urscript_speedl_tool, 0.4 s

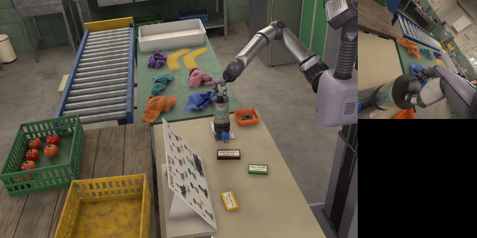R 116 873 1464, 0 100 0, -61 0 79, 31, tips 13 16 104, 21 60 105, 5 60 105, -8 37 46. Base. Camera 1093, -6 56 83, 99 10 0

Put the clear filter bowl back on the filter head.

speedl(in_tool([-0.002, -0.002, 0.002, 0.00, -0.03, 2.09]), a=5)
rq_move(153)
set_thumb([-0.006, -0.034, 0.005])
set_index([0.003, 0.020, 0.003])
set_middle([0.002, 0.019, 0.005])
set_ring([0.000, 0.000, 0.000])
set_base([0.000, 0.000, 0.000])
